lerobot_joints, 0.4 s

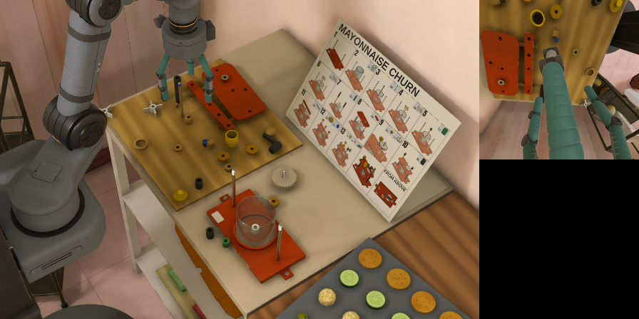R joints -37 25 14 110 -19 66 32, 496 157 986, 0 -1 -100, -61 -79 1, 104. Torso joints 734. Base. Camera -110 -977 2265, 35 53 -77, 83 -55 0
{"j1.pos": -36.5, "j2.pos": 24.5, "j3.pos": 14.0, "j4.pos": 109.7, "j5.pos": -18.5, "j6.pos": 66.2, "j7.pos": 31.7, "grip.pos": 81, "t1.pos": 733.8, "forward.pos": 0.0, "left.pos": 0.0, "turn_left.pos": 0.0}

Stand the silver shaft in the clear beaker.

{"j1.pos": -40.2, "j2.pos": 21.6, "j3.pos": 18.0, "j4.pos": 103.8, "j5.pos": -18.7, "j6.pos": 68.1, "j7.pos": 37.3, "grip.pos": 81, "t1.pos": 733.8, "forward.pos": 0.0, "left.pos": 0.0, "turn_left.pos": 0.0}
